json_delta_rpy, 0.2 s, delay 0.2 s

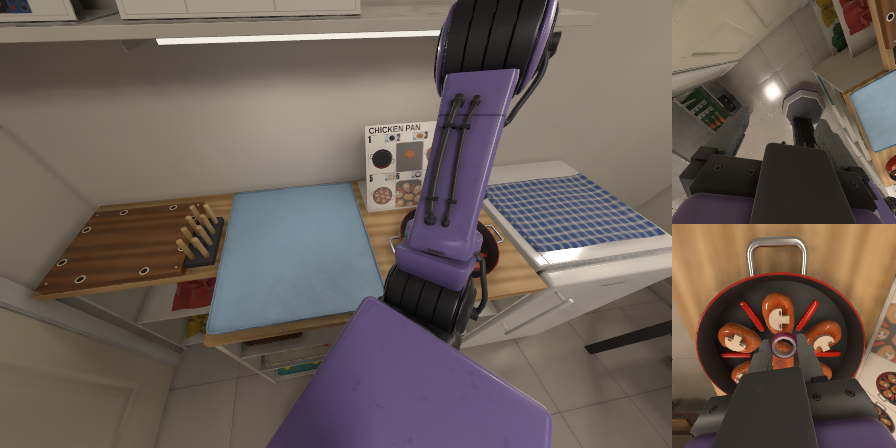R 111 -594 84, 1 1 -100, 81 -58 0, 37. L 492 320 405, 0 0 -100, 0 -100 0, 94. Base. Head -54 49. Camera 96 -63 612, 39 -54 -75, -81 -58 0

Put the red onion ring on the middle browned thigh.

{"right": {"position": {"x": -5.2, "y": -4.7, "z": -7.6}, "grip": 0.34}}
